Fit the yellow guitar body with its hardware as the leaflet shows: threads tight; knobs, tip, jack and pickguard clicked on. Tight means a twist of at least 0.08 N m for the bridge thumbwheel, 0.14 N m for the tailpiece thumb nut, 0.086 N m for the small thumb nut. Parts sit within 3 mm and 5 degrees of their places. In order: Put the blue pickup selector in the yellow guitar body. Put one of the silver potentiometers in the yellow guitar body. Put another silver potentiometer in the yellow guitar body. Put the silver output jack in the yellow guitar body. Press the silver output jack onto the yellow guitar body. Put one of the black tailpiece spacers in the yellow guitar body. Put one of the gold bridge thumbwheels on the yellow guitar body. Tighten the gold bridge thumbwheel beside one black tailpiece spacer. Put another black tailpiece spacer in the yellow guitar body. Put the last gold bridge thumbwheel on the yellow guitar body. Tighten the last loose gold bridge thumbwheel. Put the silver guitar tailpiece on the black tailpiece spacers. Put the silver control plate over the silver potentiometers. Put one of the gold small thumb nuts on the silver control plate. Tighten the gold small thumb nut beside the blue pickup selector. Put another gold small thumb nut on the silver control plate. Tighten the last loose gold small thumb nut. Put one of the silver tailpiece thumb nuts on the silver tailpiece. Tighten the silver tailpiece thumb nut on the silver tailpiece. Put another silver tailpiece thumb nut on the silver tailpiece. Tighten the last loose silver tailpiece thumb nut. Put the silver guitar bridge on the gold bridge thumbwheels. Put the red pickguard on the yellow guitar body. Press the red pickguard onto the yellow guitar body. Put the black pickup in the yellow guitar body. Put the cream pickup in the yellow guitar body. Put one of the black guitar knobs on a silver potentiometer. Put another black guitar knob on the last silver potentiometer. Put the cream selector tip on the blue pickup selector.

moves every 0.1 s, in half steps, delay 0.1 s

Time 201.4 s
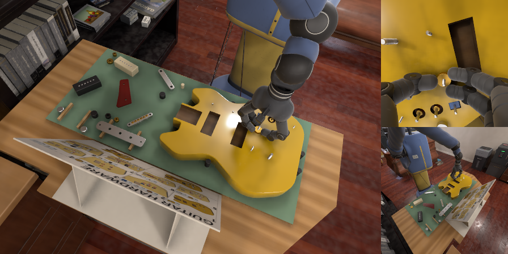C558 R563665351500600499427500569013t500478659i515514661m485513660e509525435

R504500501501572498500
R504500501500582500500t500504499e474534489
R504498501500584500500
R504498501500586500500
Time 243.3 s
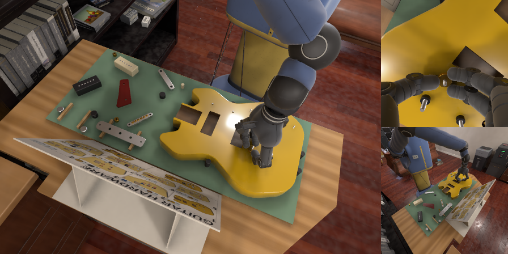C558 R556664334500600500494500600011t500481658i515514661m485515661e505540427

R502500501500608500500
R502500501500606500500
R502500501500606500500
R502500501500606500500e483542488
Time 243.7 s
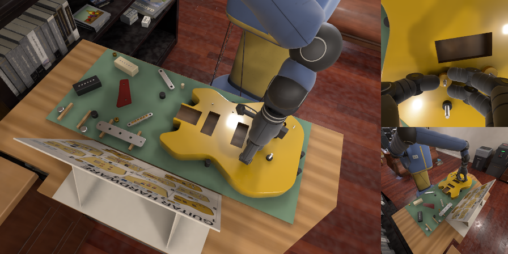C558 R555664334500600500566500575011t500481658i515514660m485515661e499549425

R502500501500600500500
R500500500500564500500
R500500500500526500500
hold
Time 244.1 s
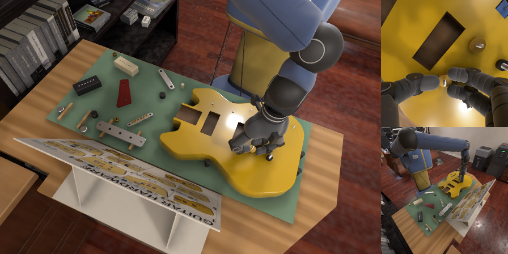C558 R555664334500600500598500520011t500481658i515514660m485515661e495556423

hold
Rt500504498i500495497m500494497e511494498
R503498499500488500500t500502499i500498499m500498499e519476500
R503496499501456503500t500499500i500501500m500501500e530458506
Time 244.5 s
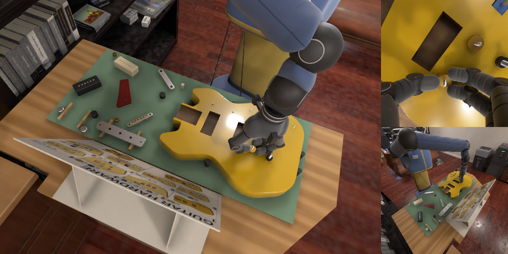C558 R555664334500600500598500517011t500481658i515514660m485515661e495556423

R503494499501422503500t500498500i500502500m500502500e534454506
R503494499500406500500t500496500i500503500m500504500
R503494499500406500500t500498500m500503500
R502494501500410500500
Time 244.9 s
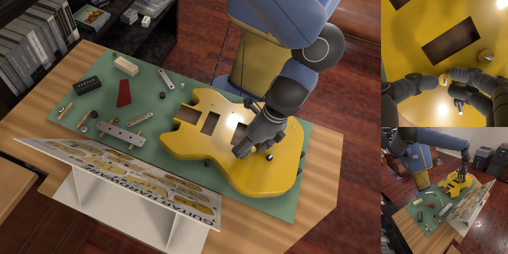C558 R555664334500600500580500560015t500479658i515516661m485517661e501546425

R502496501500404500500t500501500i500502499m500502500
R502496501500396500500m500501500
R504500501502394501500
R504500501500392500500i500501500
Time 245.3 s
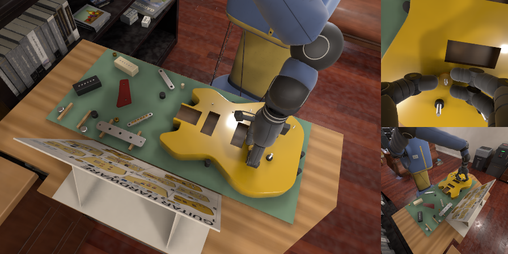C558 R555663334500600500522500598018t500479658i515518660m485520661e506540426

R504504501500390500500
R500502500500394500500
R501502503500430500500
R501500503500472500500
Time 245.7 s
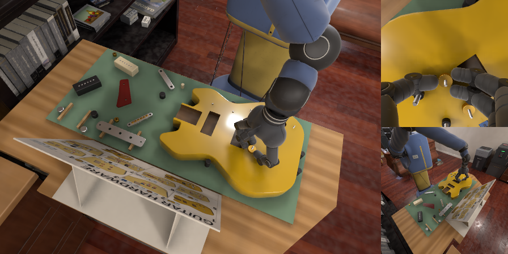C558 R556664334499600501454499589018t500479658i515519660m485520661e513532428

hold
hold
Ri500497500m500496499
R503496503498502499500i500495500m500494499
